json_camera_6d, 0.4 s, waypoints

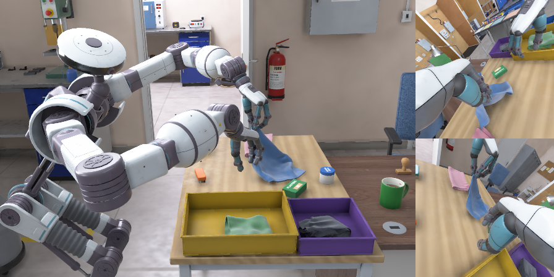R 137 85 1436, 10 90 42, 72 -36 60, 43, tips 21 27 153, 29 90 155, 6 89 155. L 198 -56 1641, 11 95 30, -72 -13 68, 0, tips 22 -44 155, 34 -61 154, 6 -68 155. Base. Camera 757, -3 -93 -37
{"right": {"position": [0.137, 0.085, 1.436], "rotation": [-0.689, -0.244, 0.682, 0.718, -0.358, 0.597], "gripper": 0.043, "thumb": [0.021, 0.027, 0.153], "index": [0.029, 0.090, 0.155], "middle": [0.006, 0.089, 0.155]}, "left": {"position": [0.198, -0.056, 1.641], "rotation": [-0.684, 0.289, -0.670, -0.722, -0.134, 0.679], "gripper": 0.000, "thumb": [0.022, -0.044, 0.155], "index": [0.034, -0.061, 0.154], "middle": [0.006, -0.068, 0.155]}, "base": [0.000, 0.000, 0.000]}

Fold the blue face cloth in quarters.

{"right": {"position": [0.138, 0.086, 1.435], "rotation": [-0.689, -0.244, 0.682, 0.718, -0.358, 0.597], "gripper": 0.043, "thumb": [0.021, 0.027, 0.153], "index": [0.029, 0.090, 0.155], "middle": [0.006, 0.089, 0.154]}, "left": {"position": [0.202, -0.063, 1.645], "rotation": [-0.685, 0.286, -0.670, -0.719, -0.121, 0.684], "gripper": 0.000, "thumb": [0.025, -0.079, 0.141], "index": [0.028, -0.044, 0.147], "middle": [0.007, -0.059, 0.150]}, "base": [0.000, 0.000, 0.001]}
